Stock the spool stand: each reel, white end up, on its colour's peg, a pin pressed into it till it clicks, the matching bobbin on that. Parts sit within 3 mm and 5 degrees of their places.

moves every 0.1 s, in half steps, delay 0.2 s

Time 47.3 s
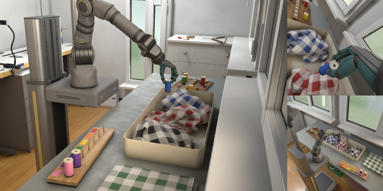C520 R528599572505600502596494528022t513521605i520555605m505556605e438516587

R429500371500528500500
R426500374500526502500
R419500377500526502500
R414500382500526502500
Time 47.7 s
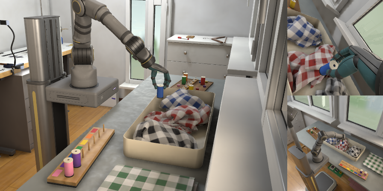C520 R517599550506600502599494513022t513521605i520555606m505556605e434517584

R409500385498528500500
R406500388498528500500
R401500393500528500500
R398500396500528502500
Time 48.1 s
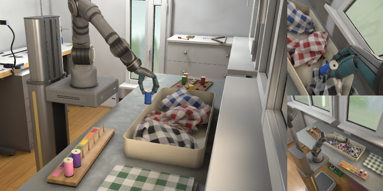C520 R502599531506600500600494498022t513521605i520555606m505556605e430518582

R395500400500526502500
R393500399500526502500
R393500401500526500500
R393502401500528500500
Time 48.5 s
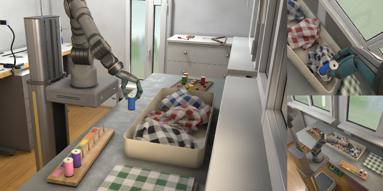C520 R485599514505600500598495483022t513521605i520555606m505556605e425519578

R392504403500528500500
R392508403500528502500
R394518403500528502500
R396532406500528502500
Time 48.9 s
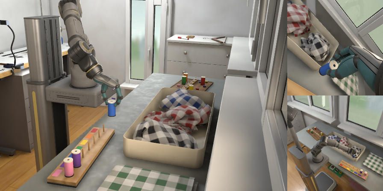C520 R468600498505600499595495468022t513521605i520555606m505556605e421523573

R406554415498526500500
R419574428498526500500
R445582449498520500500
R468578471500516502500
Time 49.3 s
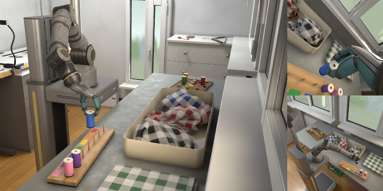C520 R453606485505600499590495456022t513521605i520555606m505556605e418528567

R488554489
hold
hold
hold
